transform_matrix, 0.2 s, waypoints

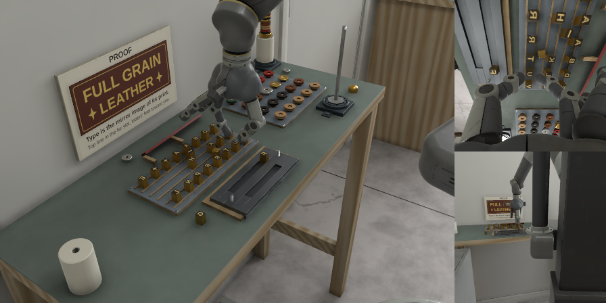R 521 311 64, 5 1 -100, 96 28 5, 20, tips 0 -22 176, 30 124 157, 0 21 178, -30 121 160. Base. Camera -170 885 631, 64 -51 -57, -64 -77 -3
matrix: -0.276 0.960 0.051 0.521 0.961 0.275 0.013 0.311 -0.002 0.052 -0.999 0.064; gripper: 0.020; thumb: 0.000 -0.022 0.176; index: 0.030 0.124 0.157; middle: 0.000 0.021 0.178; ring: -0.030 0.121 0.160
base: 0.000 0.000 0.000

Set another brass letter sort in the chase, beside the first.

matrix: -0.275 0.960 0.051 0.521 0.961 0.275 0.013 0.311 -0.002 0.053 -0.999 0.061; thumb: 0.000 -0.023 0.176; middle: 0.000 0.020 0.177; ring: -0.030 0.125 0.157
